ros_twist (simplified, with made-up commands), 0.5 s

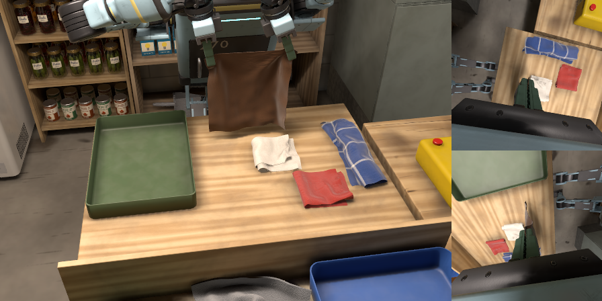R 435 -96 260, 1 16 -99, -100 0 -1, 2. L 438 113 261, -1 34 -94, 100 0 -1, 2. Base. Camera 1527 -199 832, -78 10 -62, 14 99 -1

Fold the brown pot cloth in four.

right_twist: {linear: {x: 0.000, y: 0.000, z: 0.000}, angular: {x: 0.00, y: 0.00, z: 0.00}}
right_gripper: {position: 0.003}
left_twist: {linear: {x: 0.000, y: 0.000, z: 0.000}, angular: {x: 0.00, y: 0.00, z: 0.00}}
left_gripper: {position: 0.000}
cmd_vel: {linear: {x: 0.000, y: 0.000}, angular: {z: 0.000}}
